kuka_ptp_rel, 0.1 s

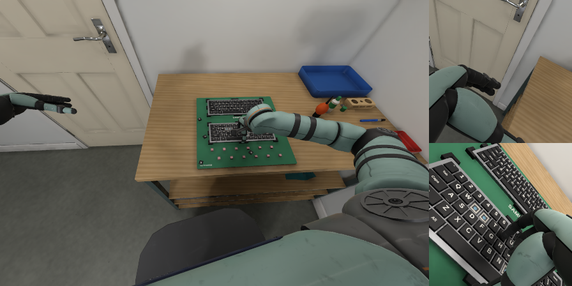R joints 40 62 -48 121 62 -95 103, 452 -240 850, -8 1 -100, 98 -17 -8, 47, tips 13 -1 103, 12 79 102, 6 37 62. L joints 34 94 -15 131 91 -60 134, 462 243 1102, 27 -78 -57, -79 -52 33, 81, tips 13 10 103, 18 -89 104, 3 -89 105. Torso joints 248. Camera 122 -17 1360, 51 -17 -84, -26 -97 3

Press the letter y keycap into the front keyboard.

R: PTP_REL {A1 0.60, A2 0.50, A3 0.57, A4 1.38, A5 0.57, A6 -1.07, A7 1.03}
R: GRIP(39.4)
R: SET_thumb({thumb_x 0.0, thumb_y 4.0, thumb_z -5.0})
R: SET_index({index_x -1.0, index_y -5.2, index_z -7.0})
L: PTP_REL {A1 -0.70, A2 0.56, A3 0.51, A4 0.22, A5 -0.01, A6 0.64, A7 -0.12}
